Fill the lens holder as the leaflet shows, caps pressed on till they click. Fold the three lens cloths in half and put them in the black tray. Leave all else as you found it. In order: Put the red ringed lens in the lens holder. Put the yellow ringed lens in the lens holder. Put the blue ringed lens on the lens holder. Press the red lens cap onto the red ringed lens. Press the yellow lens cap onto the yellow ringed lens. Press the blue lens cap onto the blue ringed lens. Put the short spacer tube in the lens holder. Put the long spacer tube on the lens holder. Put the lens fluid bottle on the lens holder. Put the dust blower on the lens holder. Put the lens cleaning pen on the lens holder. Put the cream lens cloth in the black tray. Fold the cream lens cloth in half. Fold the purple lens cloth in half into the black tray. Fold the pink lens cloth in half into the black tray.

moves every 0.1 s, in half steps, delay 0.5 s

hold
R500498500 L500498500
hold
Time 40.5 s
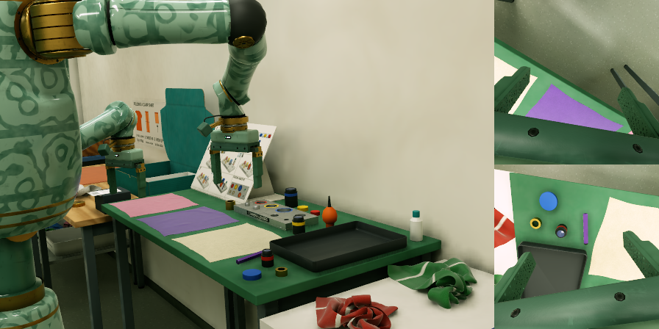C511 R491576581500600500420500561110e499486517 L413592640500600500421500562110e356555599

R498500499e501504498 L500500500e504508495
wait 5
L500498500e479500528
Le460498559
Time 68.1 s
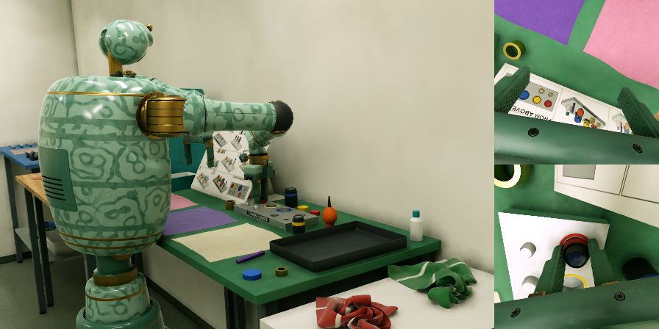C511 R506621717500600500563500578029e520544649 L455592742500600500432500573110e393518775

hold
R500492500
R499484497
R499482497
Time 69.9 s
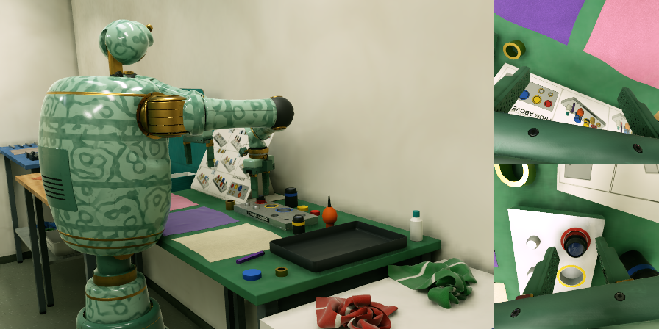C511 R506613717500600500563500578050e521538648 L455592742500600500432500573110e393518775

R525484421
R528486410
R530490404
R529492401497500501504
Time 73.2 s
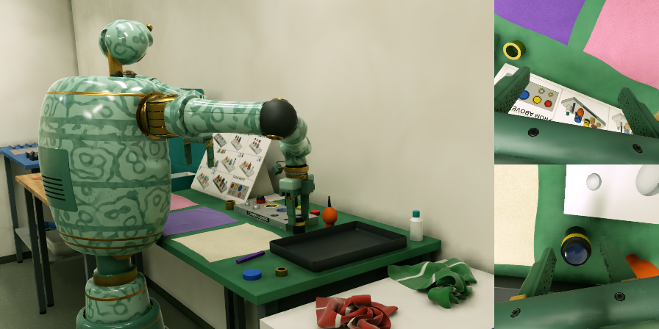C511 R532620643500600500563500578055e517538577 L455592742500600500432500573110e393518775

hold
hold
hold
R500500500500500500495
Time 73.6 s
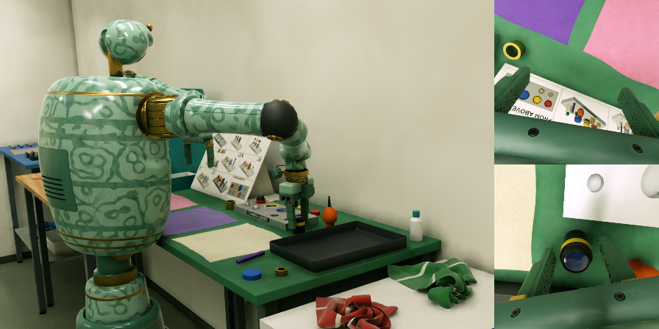C511 R531621643500600500563500578055e517539577 L455592742500600500432500573110e393518775

hold
hold
R498500499500500500496
hold
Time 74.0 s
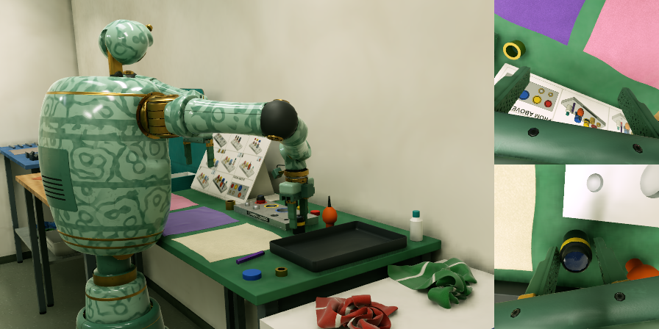C511 R532621643500600500563500578043e517538577 L455592742500600500432500573110e393518775

hold
R498500499500500500490
R498500499500500500490
R498500499500500500490
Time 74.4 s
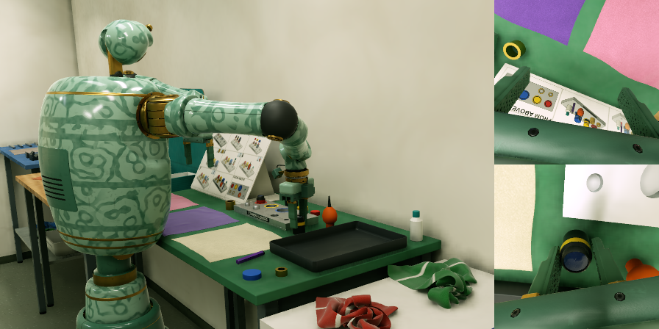C511 R532621643500600500563500578036e517538577 L455592742500600500432500573110e393518775

hold
hold
hold
hold
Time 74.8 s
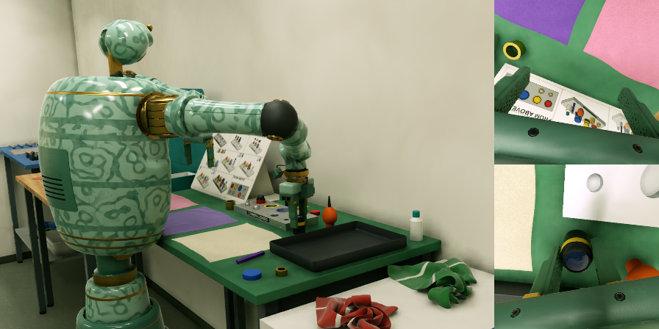C511 R532621643501600500563500578035e517539577 L455592742500600500432500573110e393518775

R500484500
R500466500
R500446500
R499438502
R498452506
R496470514
R491480531e516486529
R487484547
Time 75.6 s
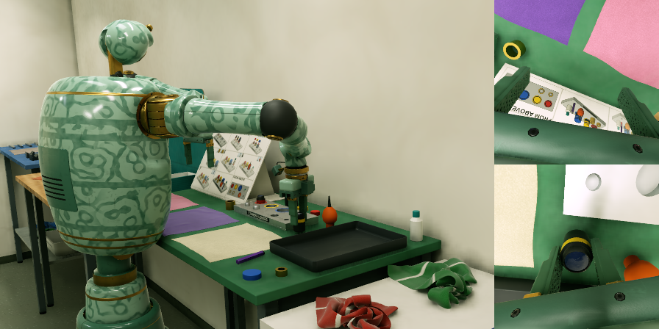C511 R532616643500600500563500578035e516537575 L455592742500600500432500573110e393518775

R481486561
R475488574
R476490583
R473490589502500501500
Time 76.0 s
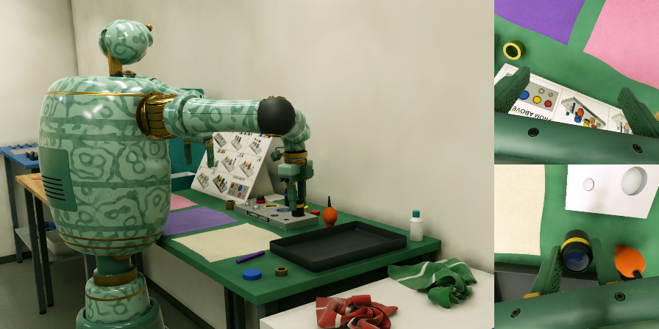C511 R531607645500600500563500578035e517535577 L455592742500600500432500573110e393518775

R470492591
R472494590
R475496585
R476498577e503494580
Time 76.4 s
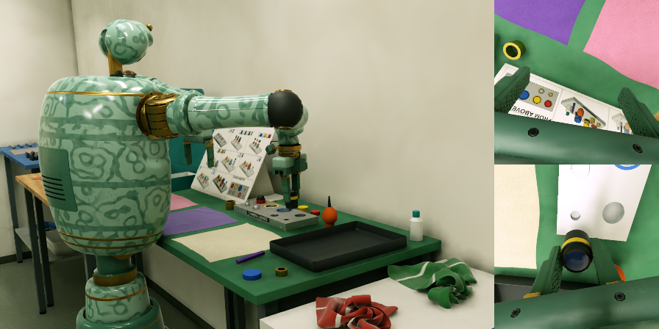C511 R527604660500600499563500578035e523533592 L455592742500600500432500573110e393518775

R478506571
R482516564
R482528558
R484534552
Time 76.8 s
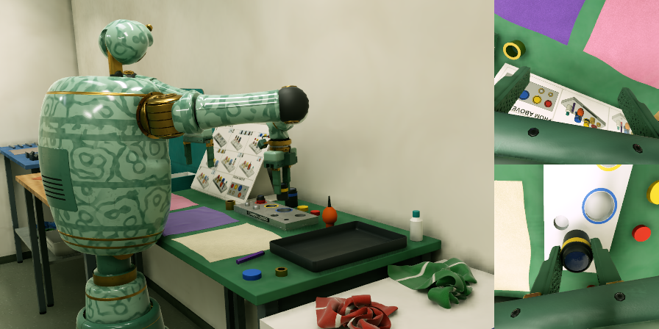C511 R521603680500600500563500578035e527532611 L455592742500600500432500573110e393518775

R487530540
R491520527
R495510511
hold
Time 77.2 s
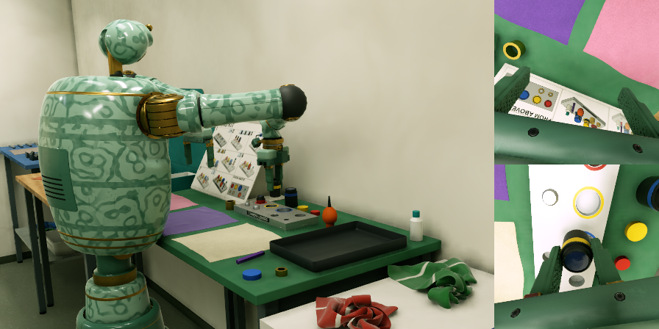C511 R517606695500600500563500578035e526534627 L455592742500600500432500573110e393518775

hold
R498498499499500502500
hold
hold
